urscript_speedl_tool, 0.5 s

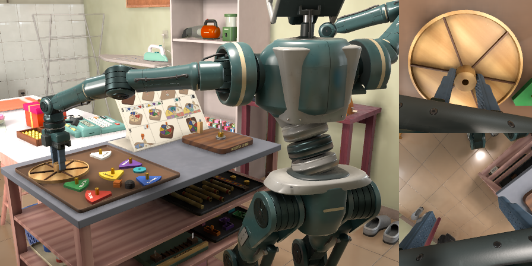R 473 281 1573, 0 100 0, -97 0 -26, 110. L -481 496 1320, 0 100 0, 71 0 -71, 35. Base. Camera 530, 0 28 96, 100 1 0

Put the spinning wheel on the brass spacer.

speedl(in_tool([0.000, 0.000, 0.000, 0.00, 0.00, 0.00]), a=5) # right
rq_move(0) # right
speedl(in_tool([0.093, 0.042, -0.072, 0.00, 0.00, 0.00]), a=5) # left
rq_move(255) # left
set_base([0.000, 0.000, 0.000])
